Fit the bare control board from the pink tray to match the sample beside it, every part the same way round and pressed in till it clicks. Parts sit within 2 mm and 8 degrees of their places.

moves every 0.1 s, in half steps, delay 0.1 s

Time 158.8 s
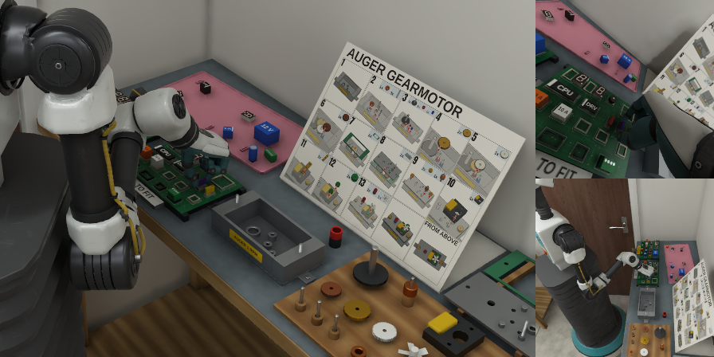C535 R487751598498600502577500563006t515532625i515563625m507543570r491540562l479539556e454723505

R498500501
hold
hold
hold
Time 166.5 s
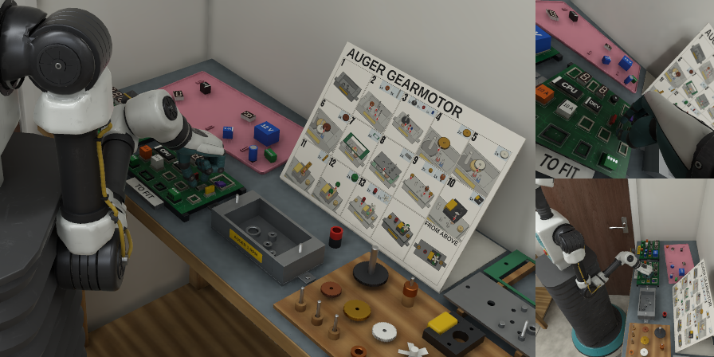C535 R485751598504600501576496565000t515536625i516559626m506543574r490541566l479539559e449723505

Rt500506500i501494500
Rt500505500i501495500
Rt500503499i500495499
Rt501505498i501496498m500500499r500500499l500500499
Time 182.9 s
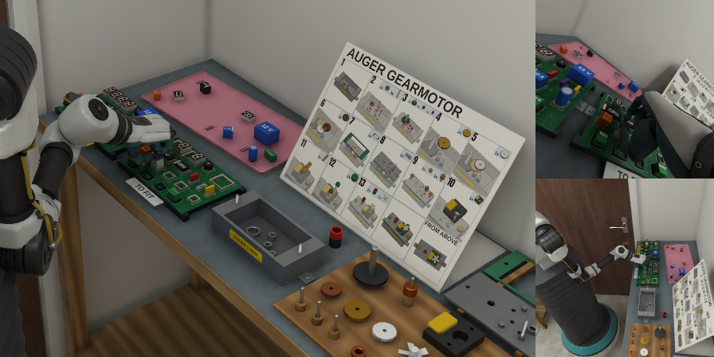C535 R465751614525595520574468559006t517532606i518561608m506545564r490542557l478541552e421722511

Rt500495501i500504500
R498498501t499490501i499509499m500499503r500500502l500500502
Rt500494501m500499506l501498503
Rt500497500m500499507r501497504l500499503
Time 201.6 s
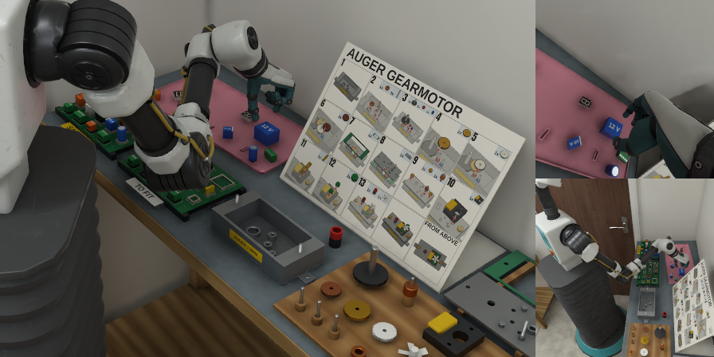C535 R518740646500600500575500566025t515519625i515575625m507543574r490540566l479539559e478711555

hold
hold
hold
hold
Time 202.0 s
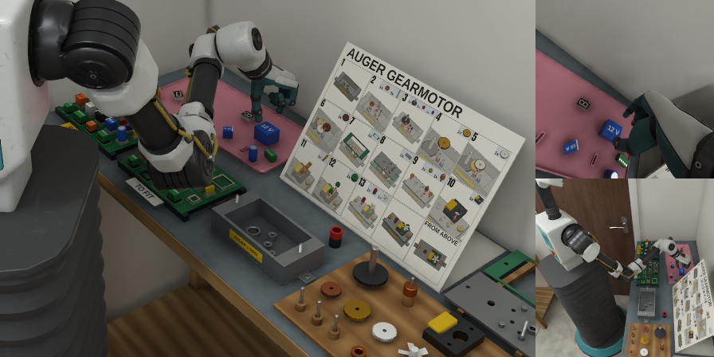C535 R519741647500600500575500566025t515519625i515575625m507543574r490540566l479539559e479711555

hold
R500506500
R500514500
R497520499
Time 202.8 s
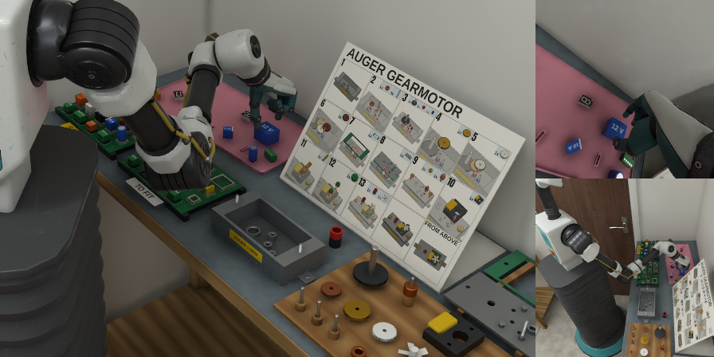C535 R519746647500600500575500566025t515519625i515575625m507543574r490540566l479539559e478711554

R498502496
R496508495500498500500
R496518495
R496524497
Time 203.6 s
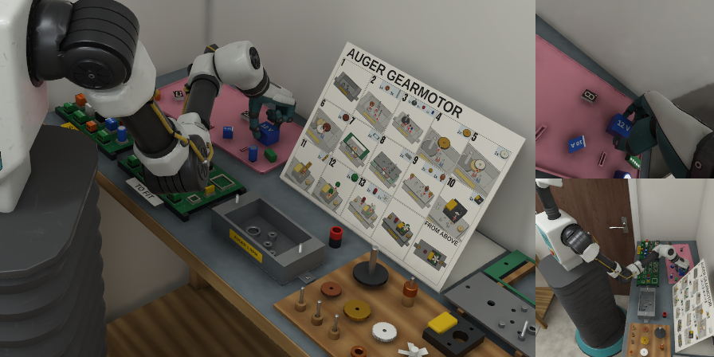C535 R519752646500600500574500567020t515523625i515572625m507543574r490540566l479539559e477712553

R497498499t500502500i500495500
R497498499t500504499i500496499
Rt501509498i502492498m500500498r500500498l500500498
Rt501514497i502488497m500500497r500500497
Rt501513497m500500497l501500497
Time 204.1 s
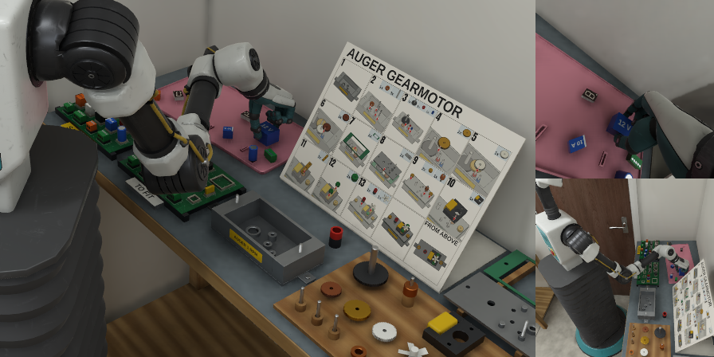C535 R519752647500600500574500567017t515525624i515570625m507543572r490540564l479539558e477712553

Rt501513497i501487497m500500497r500500497
Rm500500497r500500497l501501498
Rm500500497l500500498
Rm500500497r500500497l500500498
R499492498
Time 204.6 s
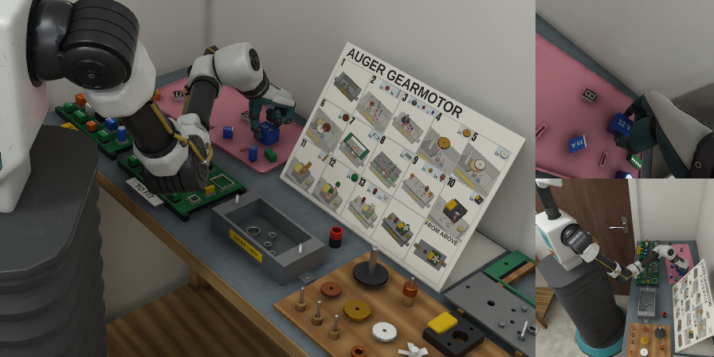C535 R519752647500600500574500567017t515525624i515570625m507543568r491540561l479540555e477712553

R499484498m500500497r499501497l500501498
R495468494
R490450483
R478440459m500501498r500501499l500501498
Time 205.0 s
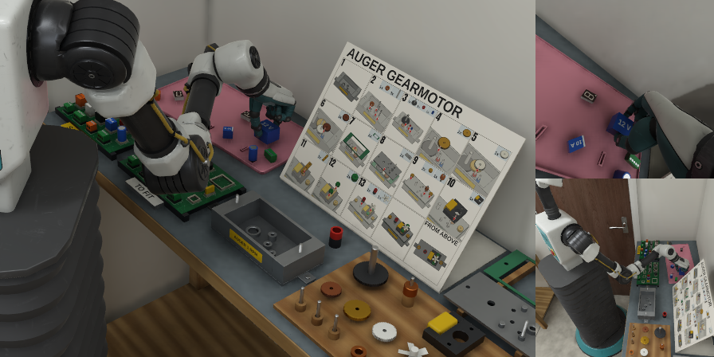C535 R518749646500600500574500567017t515525624i515570625m507543565r490541558l479540553e478712552

R466440434
R454456413500502500500
R449472402m500501499r500501499
R447486397498504501500
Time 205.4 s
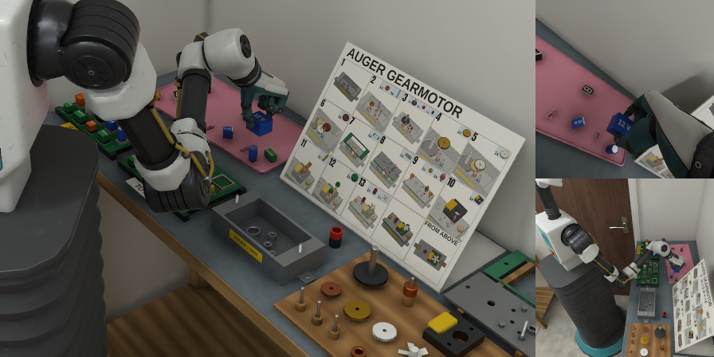C535 R512739632500600501575500566017t515525624i515570625m507544563r490541557l478541551e478717539

R447494397
R446500401499502503500
R449506407499502503500
R459516422
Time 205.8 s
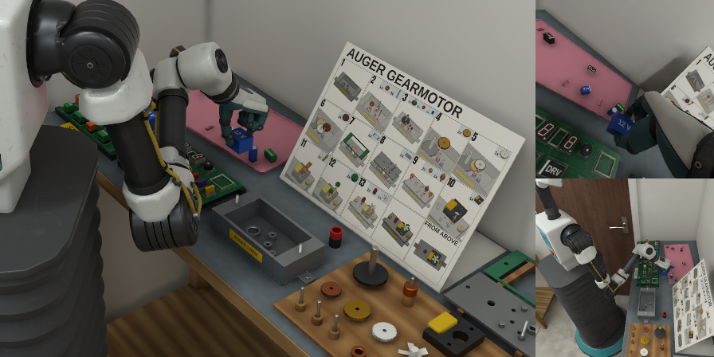C535 R502738612499600500576500565018t515525624i515570625m507545562r490542556l478541551e472721520

R471530448500502500500
R484536472
R493530490
R497516499498500501500
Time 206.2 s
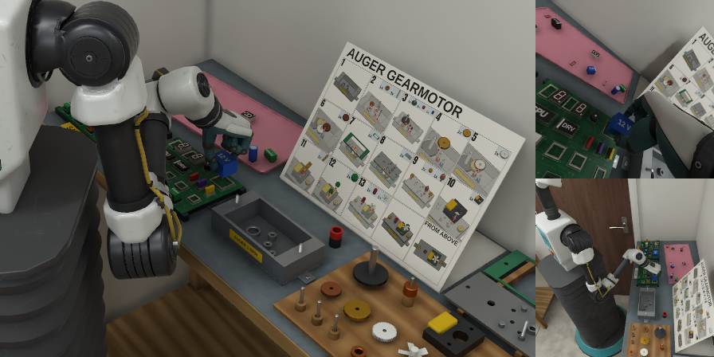C535 R497745602499600501577500564018t515525624i515570625m507545562r490542556l478541551e467722511

hold
hold
hold
hold
R498498501
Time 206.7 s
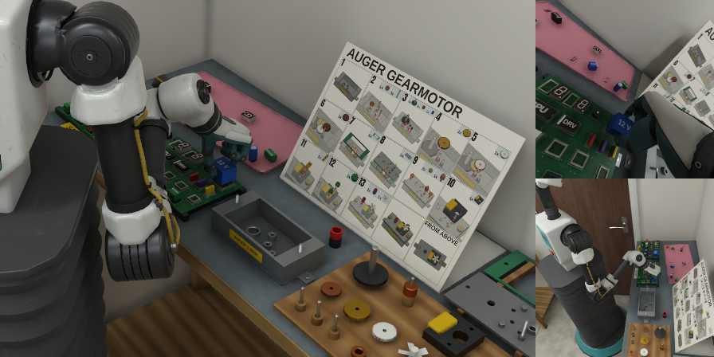C535 R497746602499600500577501564018t515525624i515570625m507545562r490542556l478541551e467722511

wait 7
R497500504500498500500
R498504505500496500500
R497506504
R496506502
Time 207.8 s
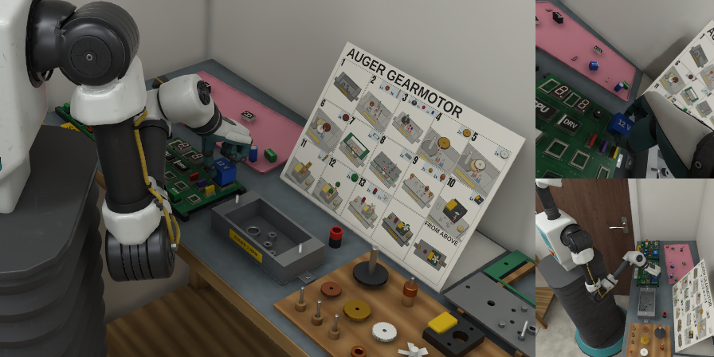C535 R497747603499600500576501565018t515525624i515570625m507545562r490542556l478541551e467722511

R498506501
R498504501
R498502501
hold
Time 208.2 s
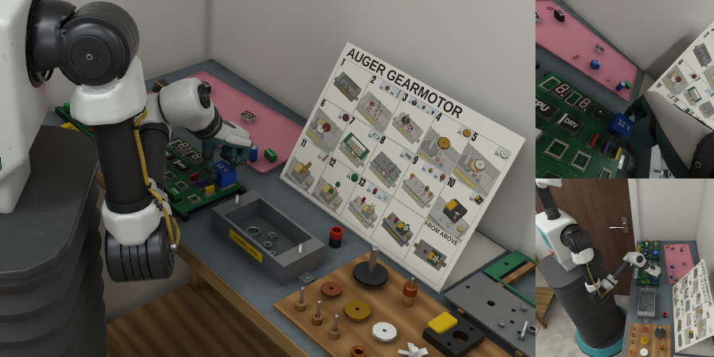C535 R497749603499600500576501565018t515525624i515570625m507545562r490542556l478541551e467722510

hold
R498500501t502522493i504478494m500499501r500501500l500500501
R497504499t503534487i506467487r500501501
R497510499t504538484i506464484m500500501r500501500
R496516497498500501500t504538484i507463484
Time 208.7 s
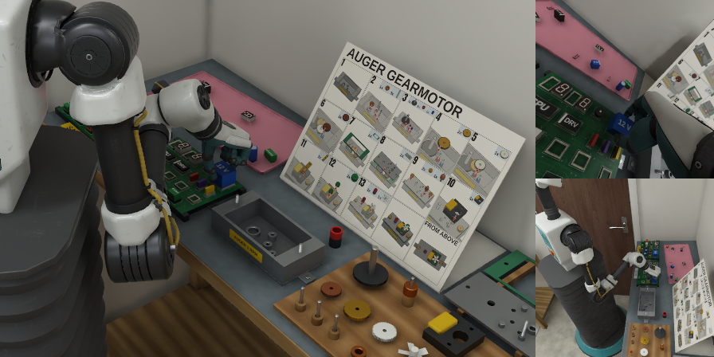C535 R497749603499600501576500565016t515526624i514569625m507544563r490543557l478541552e467722510

R496524497496500502500m500501500l500500499
R497530495495500503500i507463484m500500499
R497536495
R497540495492500502500
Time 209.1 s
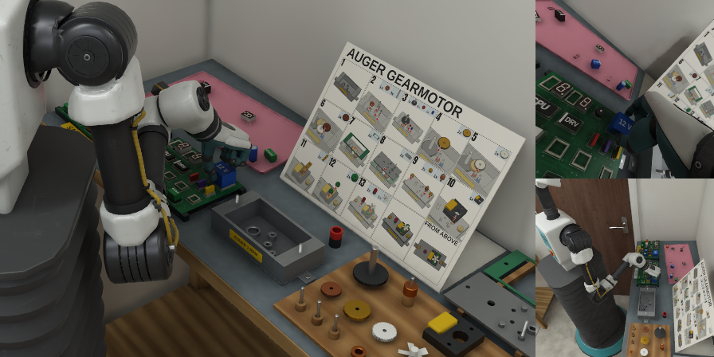C535 R497750603499600501576500566016t515526624i514569625m507545563r490543556l478541551e467722510

hold
R497538495
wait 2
R498518496497500504500
R498502501501500502500t503529490i505472490
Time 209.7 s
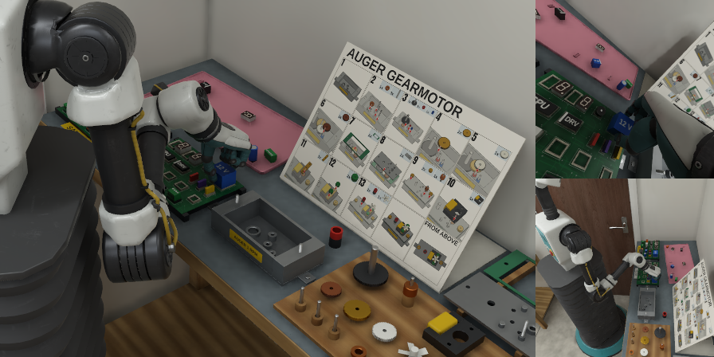C535 R497750603499600500576501566016t515526624i515569625m507545563r490543556l478541551e467722511

R499500503t501510498i502490498
R499500503t500499500i500501500
R498500501t500498500i500504500
R496496502t500497499i500505500
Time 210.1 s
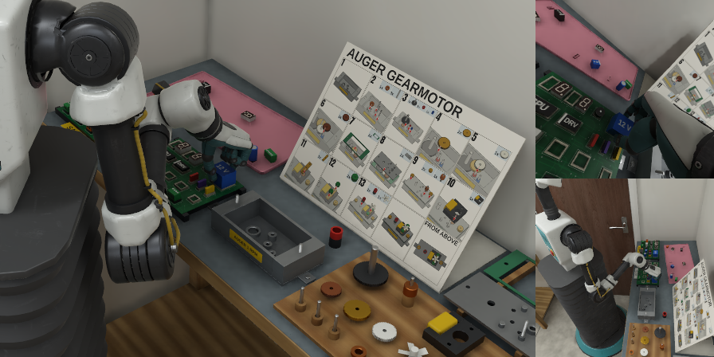C535 R497749603499600500576501566019t515523624i515570625m507545563r490543556l478541551e467722510

R496490502t500495499i500506500m500499505r500498503l501499504
R499480503t500495500i500503500m500499506r500499503l500499503
R499466503500502500500t500498501m500500506r500498507l501498505
R498454510500506500500m499500506r500500504l500499503
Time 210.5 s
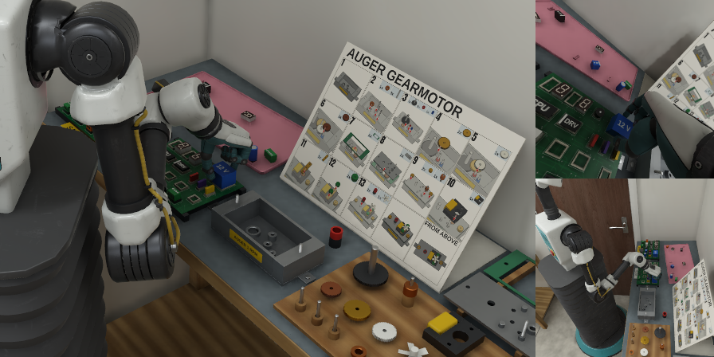C535 R497747603499600500576501566027t515518624i515575625m507544568r490542559l478540554e468722511

R498458534499516498500m499500505r500500504
R500472560499526498500t500506500i500496501m500500504r500499504l500500504
R502486588500540500500
R502494607500550500500t500505500i500496500
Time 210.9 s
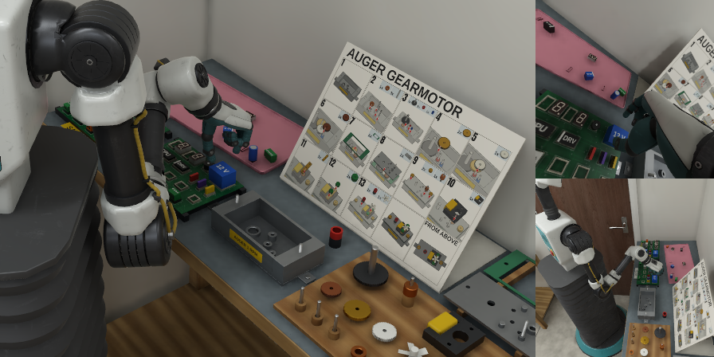C535 R497740611499600500584501555023t515521625i515574625m506544573r490541565l478539558e462723528

R503498618499554498500t500501500
R503498618499556498500t501510498i501489498m500500499r500500499l501500499
R503500605499550498500t500502500i500497500m500500501r499500500l501500500
R501504595501546497500t501514497i502488497m500500499r500500498l500500499
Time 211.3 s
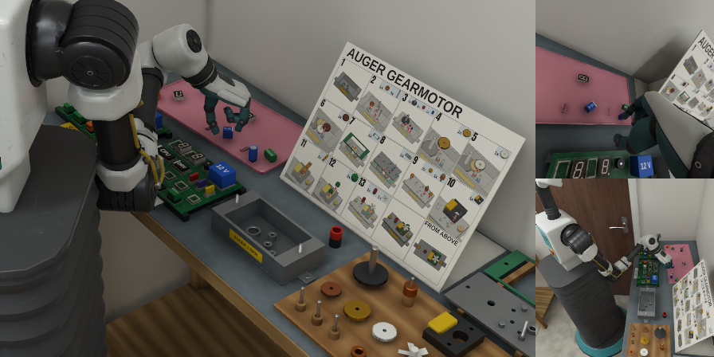C535 R498740635499600500598501519012t516528624i516566625m507544573r490540566l479539559e457714558

R502520570501534497500t499497501i499503501m500500501r500500501l500500501
R500532547502524499500
R499534521500512500500r500500501
R498524505
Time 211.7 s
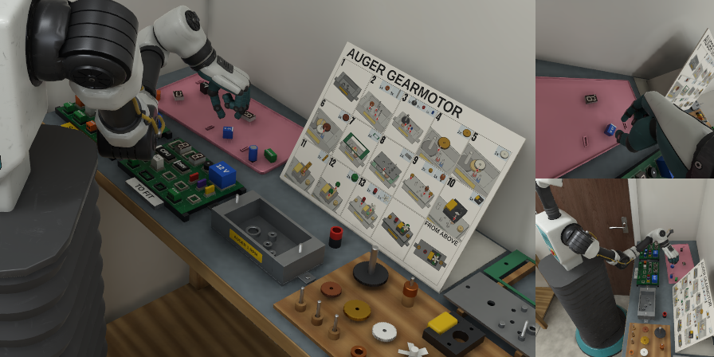C535 R499745648500600500600500497013t515528624i515567625m507544574r490540567l479539560e456705571

R497512499
R498504496
hold
hold
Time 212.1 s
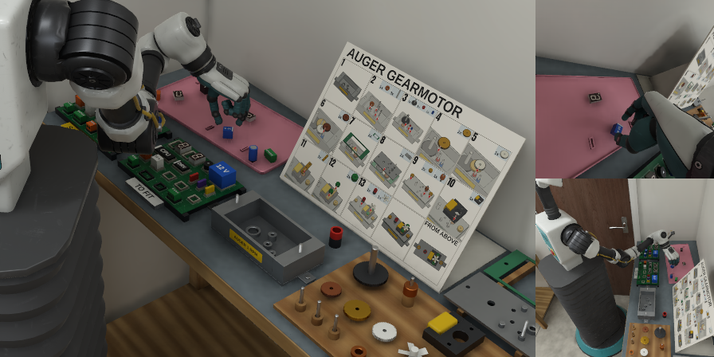C535 R499748648500600500600500497015t515526625i515568625m507544574r490540567l479539560e456705571

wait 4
R498494496
hold
hold
hold
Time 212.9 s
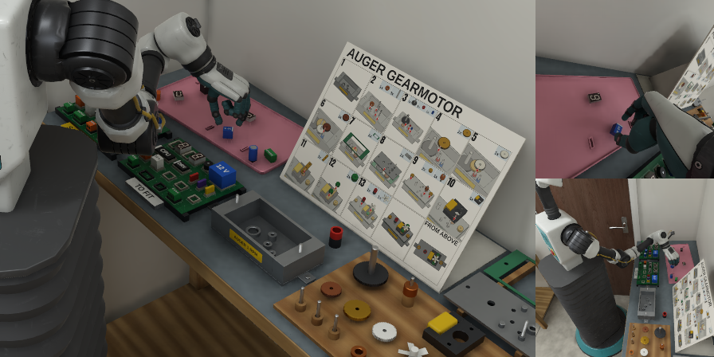C535 R499748648500600500600500497015t515526625i515568625m507544574r490540567l479539560e456705570

R496508497
R496518495
R496524495
R496520497t500507500i500495500
R496514497
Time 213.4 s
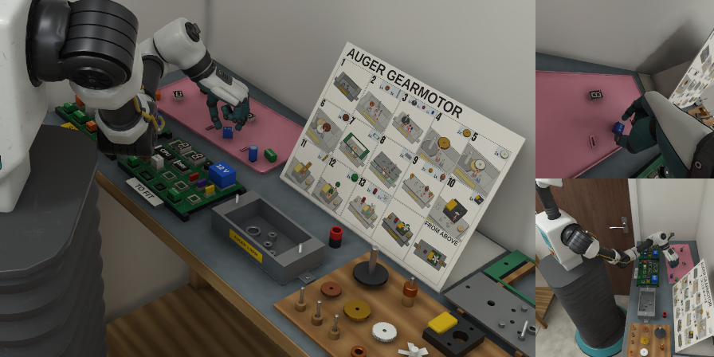C535 R498752648500600500600500497015t515526625i515568626m507544574r490540567l479539560e456706570

R499506498i500494500
Rt500501500i500498500
R499500498t501505498i501495498m500500499r500500498l500500499
Rt501506498m500500497r500500497l500500497
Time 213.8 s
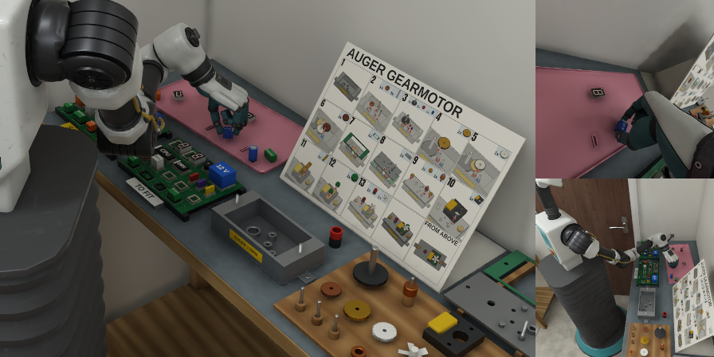C535 R498754648500600500600500497008t515530625i515564626m507544574r490540566l479539560e456706570

Rt501507498i501494498r500500497
Ri501495499m500500497r500500497l501500497
Rm500500497l501501498
Rm500500497r500501498l500501498
hold
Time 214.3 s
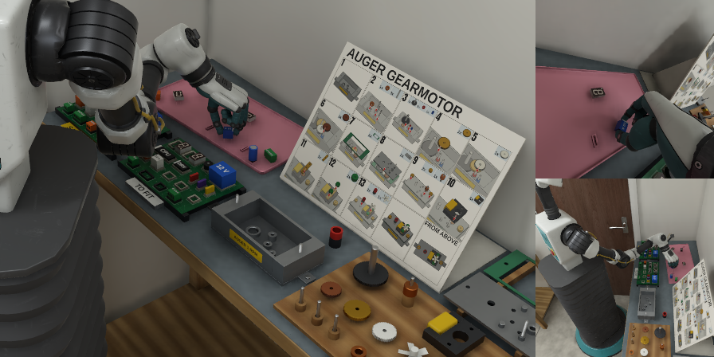C535 R498754648500600500600500497007t515531624i516563625m507544570r490540562l479540556e456706570

hold
R497490499
R496478497
R494460492500492500500
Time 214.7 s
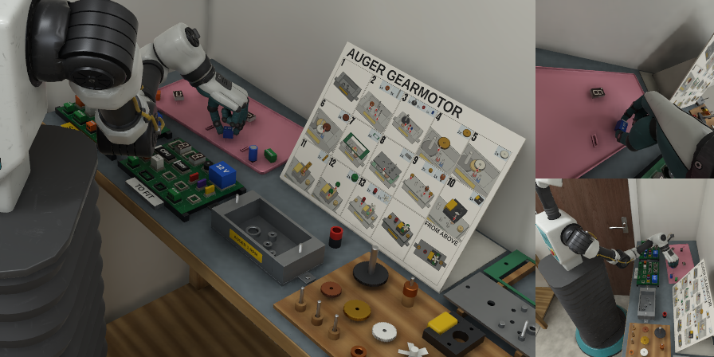C535 R498752648500600500600500497007t515531624i516564625m507544568r490541561l478540555e456706570

R491448482500480500500
R485450467500462500500
R480460454500444500500
R476476445500430500500
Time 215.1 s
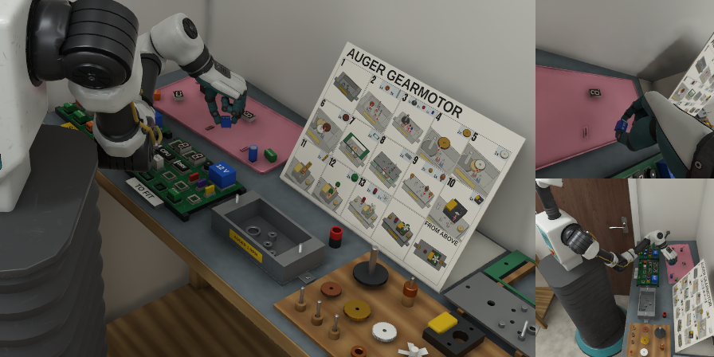C535 R496744642500600500598500521007t515531624i516564625m507544568r490541561l478540555e455712560

R474486441500424500500
R473494440500422500500
R472496440500422500500
R472498442500422500500
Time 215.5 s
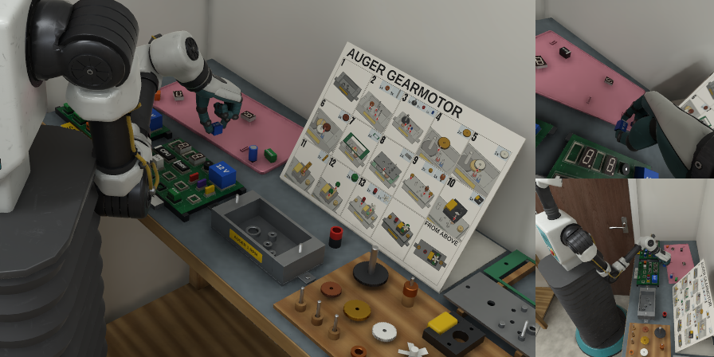C535 R491742630500600500573500569007t515531624i516564625m507544568r490541561l478540555e457721540

R472496442500420500500
R473496440500420500500
R473498440500420500500
R474498441500422500500
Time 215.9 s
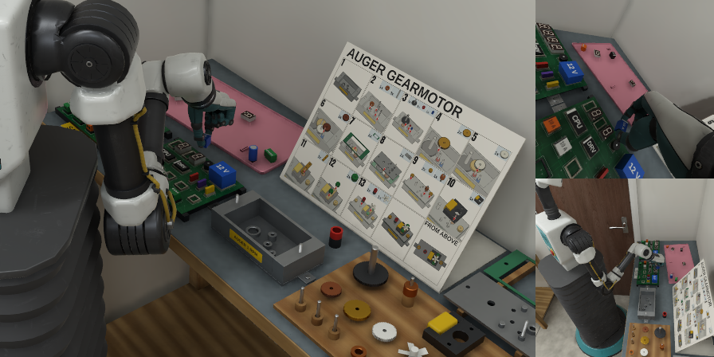C535 R486742618501600500525500597007t515531624i516564625m507544568r490541561l478540555e469722521

R472498442500422500500
R472498440498420501500
R472500442498420501500
R474500446499428503500
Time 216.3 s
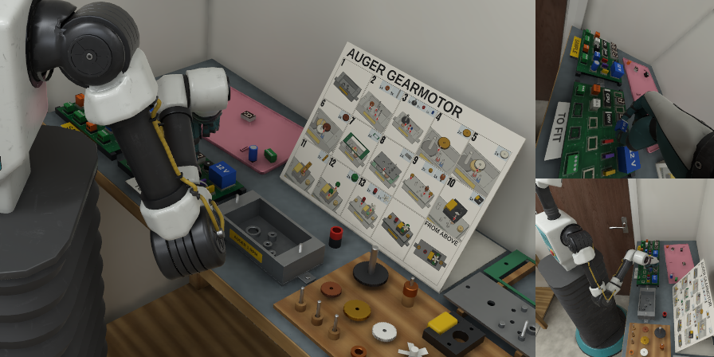C535 R481742606501600501470500595007t515532624i516564625m507544568r490541561l478540555e492713507

R477502451499434503500
R484512466498452501500
R491524480498468501500
R494528492
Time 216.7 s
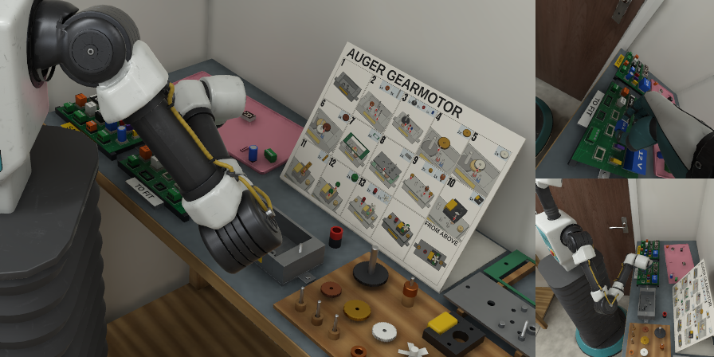C535 R477745598501600501438500579007t515532624i516564625m507544568r490541561l478540555e504704502

R497522499
R499512503500500500500
hold
hold
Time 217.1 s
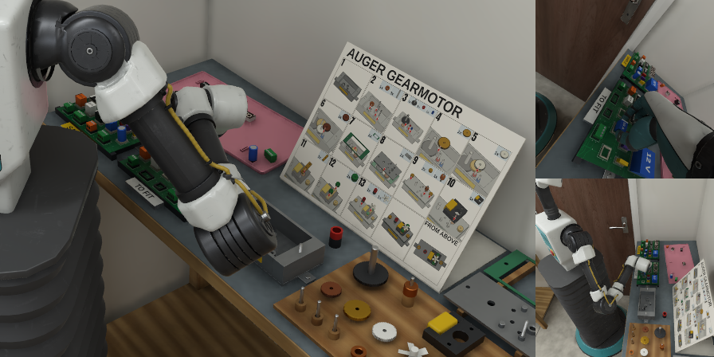C535 R477748598500600501436500577007t515532624i516564625m507544568r490541561l478540555e503705502

hold
Rt502506499i500494499r500501499
hold
hold
hold
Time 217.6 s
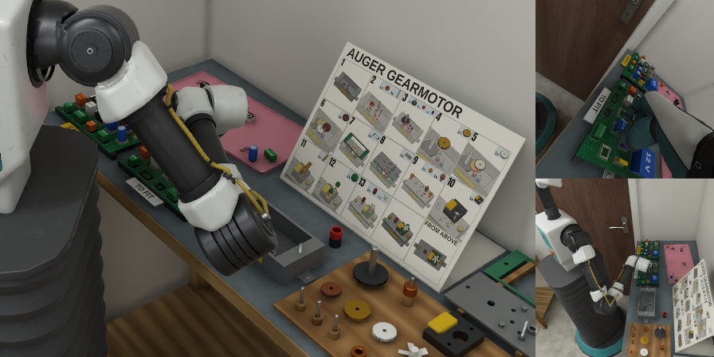C535 R477748598500600500437500577007t516532625i515564626m507544568r490542560l478540555e503705502

hold
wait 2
R497500504
hold
hold
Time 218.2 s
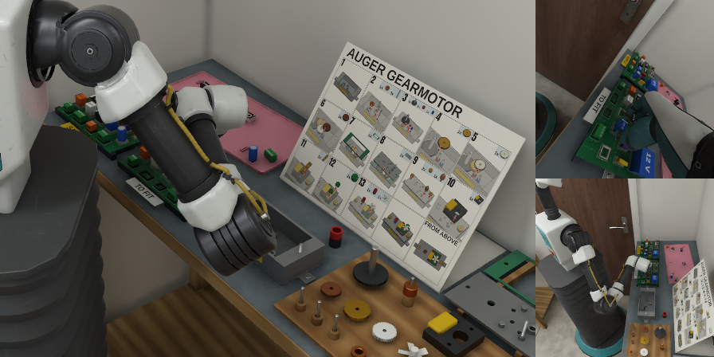C535 R477748598500600501437500577007t516532625i515564626m507544568r490542560l478540555e502706502

Rt499506499
hold
R498498501500498500500
R498500501502492499500
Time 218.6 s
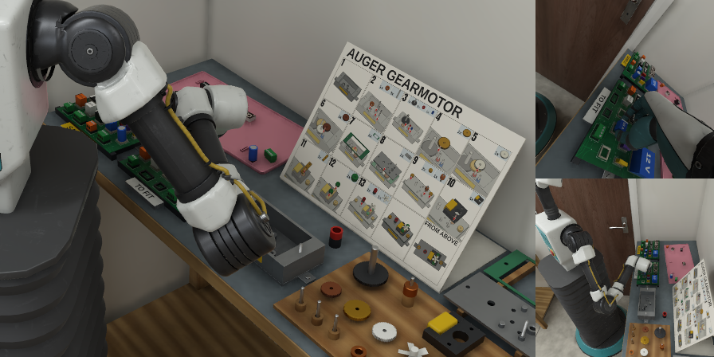C535 R477748598500600501436500577007t515532625i515564626m507544568r490542560l478540555e502706502

R501502502504486498500
R501504502504488500500
R498506501
R496508500
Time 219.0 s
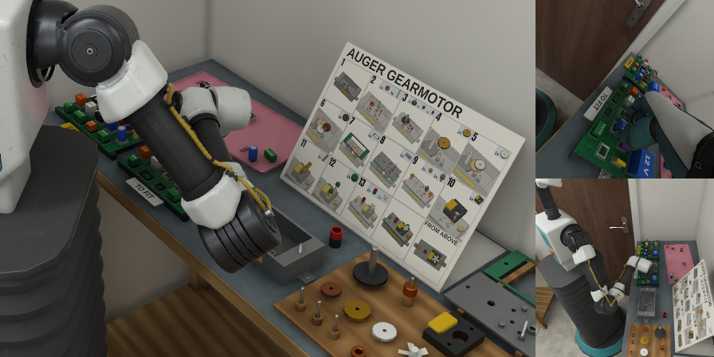C535 R478750598500600503431498572007t515532625i515564626m507544568r490542560l478540555e504704502

R496508502
hold
hold
hold
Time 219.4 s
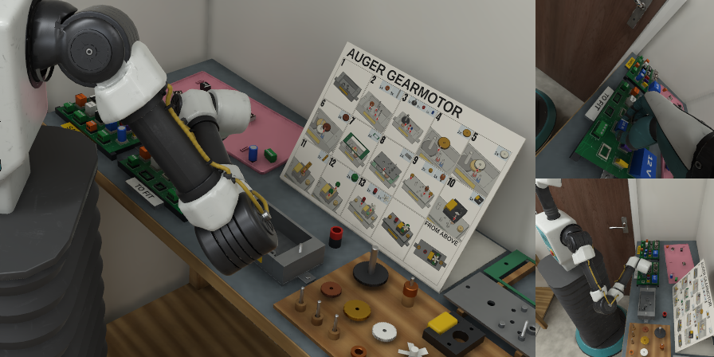C535 R477750598500600503431498572007t515532625i515563626m507544568r490542560l478540555e503705502

R502500504494506507500t501509497i502491497
R502498504489510514500t502521493i504479493
R502500504491510513500t503533485i506468485m500500498r499500499l500500499
R499504503t505538481i507463480m500500497r499501497l500501498
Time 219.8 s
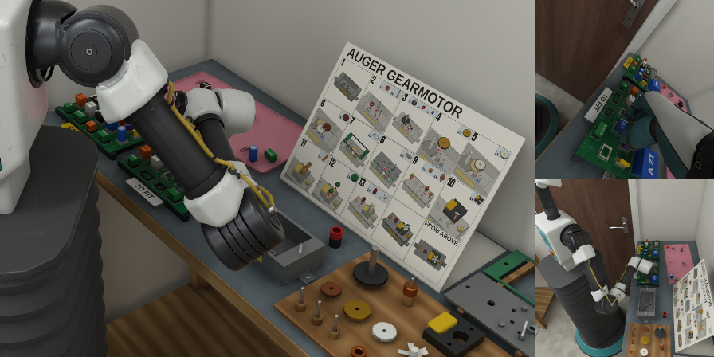C535 R478750598493600499435497576006t515533624i517562625m507544568r490542560l478540555e506703503

R497506499
R497508499m500500497r500501497l501501498
R500514500m500501498l500501498
R502520499497500499500m500501498
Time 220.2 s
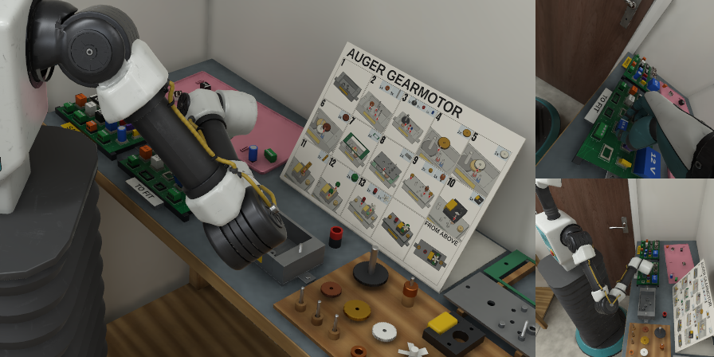C535 R477750598493600499435496576005t515533624i515562625m507544564r490543557l478542552e506703503

R504526498
R504532498495500498500
R505536497
R505532497
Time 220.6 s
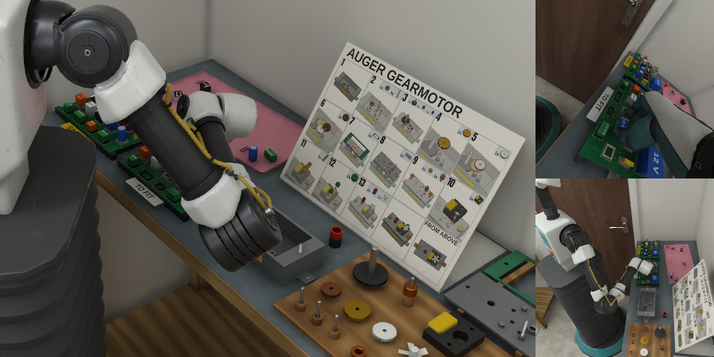C535 R477753598493600498435497576005t517534624i515562625m507545563r490543556l478542551e504705504

hold
hold
R502512499499500498500t502534483i507466483r500501499
R499500503500500500500t501527489i505473489m500500499l501500499
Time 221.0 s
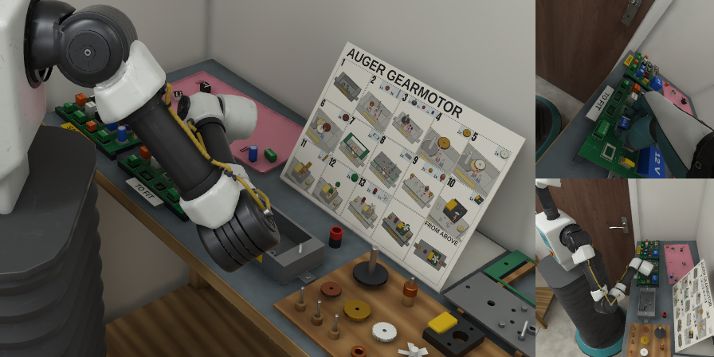C535 R477753598493600498435497576005t517534624i515562625m507545563r490543556l478542551e504705503

R497494504t500520493i503480493
R498492501t500516495i503484495
R496488502t500513496i502487496
R496484500t501511497i502489497
